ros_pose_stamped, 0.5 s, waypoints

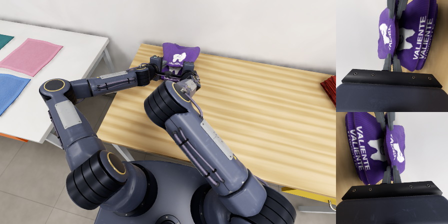R 680 60 919, 89 20 -41, 43 -2 90, 5. L 683 172 918, 87 -25 -43, -43 2 -90, 5. Base. Head 12 60. Camera 39 16 1546, 49 10 -87, 21 -98 0
right_pose: {position: {x: 0.6801, y: 0.0598, z: 0.9185}, orientation: {x: 0.562, y: 0.625, z: 0.441, w: 0.313}}
right_gripper: {position: 0.0052}
left_pose: {position: {x: 0.6827, y: 0.1716, z: 0.9180}, orientation: {x: -0.542, y: 0.648, z: -0.443, w: 0.301}}
left_gripper: {position: 0.0047}
base: {forward: 0.0000, left: 0.0000, turn_left: 0.000}
head: {pan: 0.209, tilt: 1.046}

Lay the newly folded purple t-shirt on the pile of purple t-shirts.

right_pose: {position: {x: 0.6511, y: 0.0602, z: 0.9003}, orientation: {x: 0.565, y: 0.632, z: 0.434, w: 0.306}}
right_gripper: {position: 0.0000}
left_pose: {position: {x: 0.6530, y: 0.1722, z: 0.8991}, orientation: {x: -0.548, y: 0.648, z: -0.439, w: 0.295}}
left_gripper: {position: 0.0000}
base: {forward: 0.0000, left: -0.0002, turn_left: 0.000}
